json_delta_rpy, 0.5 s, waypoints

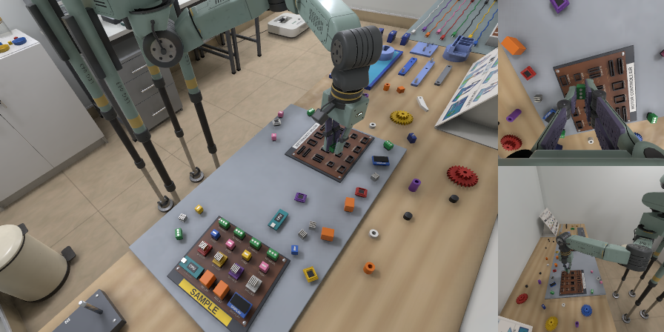R 768 42 81, -1 0 -100, -95 31 1, 13. Base. Camera 931 -441 570, -47 47 -75, 78 61 -10

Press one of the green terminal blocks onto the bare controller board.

{"arm": {"position": {"x": 35.7, "y": -15.2, "z": -13.8}, "rotation": {"roll": -0.1, "pitch": -0.1, "yaw": 14.5}, "grip": 0.05}}
